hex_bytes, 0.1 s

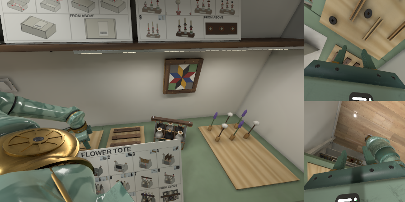R 517 423 -193, 2 100 -1, -73 1 -69, 48. L -371 550 378, -1 100 -1, -48 0 88, 46. Base. Head 42 34. Camera 1464, 0 56 83, 100 0 0

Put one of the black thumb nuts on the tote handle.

8008008008008008008E58AD7408928037FF7B194D800800800800800
